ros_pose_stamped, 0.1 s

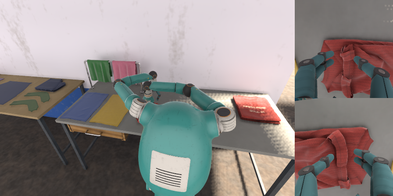R 328 262 895, 0 0 -100, 0 100 0, 49, tips 0 -34 146, 12 32 147, -12 33 147. L 507 272 894, -1 0 -100, 1 -100 0, 49, tips 0 34 146, 12 -32 147, -12 -33 147. Base. Camera -614 -65 1683, 78 28 -55, 30 -95 -6
right_pose: {position: {x: 0.3276, y: 0.2619, z: 0.8952}, orientation: {x: -0.002, y: 1.000, z: 0.002, w: 0.002}}
right_gripper: {position: 0.0493}
right_thumb: {thumb_x: 0.0000, thumb_y: -0.0338, thumb_z: 0.1458}
right_index: {index_x: 0.0115, index_y: 0.0324, index_z: 0.1467}
right_middle: {middle_x: -0.0115, middle_y: 0.0329, middle_z: 0.1468}
left_pose: {position: {x: 0.5072, y: 0.2721, z: 0.8944}, orientation: {x: -1.000, y: -0.006, z: 0.003, w: 0.000}}
left_gripper: {position: 0.0493}
left_thumb: {thumb_x: 0.0000, thumb_y: 0.0337, thumb_z: 0.1455}
left_index: {index_x: 0.0115, index_y: -0.0325, index_z: 0.1467}
left_middle: {middle_x: -0.0115, middle_y: -0.0328, middle_z: 0.1465}
base: {forward: 0.0000, left: 0.0000, turn_left: 0.000}

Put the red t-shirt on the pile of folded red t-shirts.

right_pose: {position: {x: 0.3273, y: 0.2598, z: 0.8951}, orientation: {x: -0.003, y: 1.000, z: 0.002, w: 0.002}}
right_gripper: {position: 0.0499}
right_thumb: {thumb_x: 0.0000, thumb_y: -0.0333, thumb_z: 0.1458}
right_index: {index_x: 0.0115, index_y: 0.0321, index_z: 0.1468}
left_pose: {position: {x: 0.5068, y: 0.2706, z: 0.8948}, orientation: {x: -1.000, y: -0.007, z: 0.003, w: 0.001}}
left_gripper: {position: 0.0497}
left_thumb: {thumb_x: 0.0000, thumb_y: 0.0332, thumb_z: 0.1455}
left_index: {index_x: 0.0115, index_y: -0.0321, index_z: 0.1468}
left_middle: {middle_x: -0.0115, middle_y: -0.0334, middle_z: 0.1466}
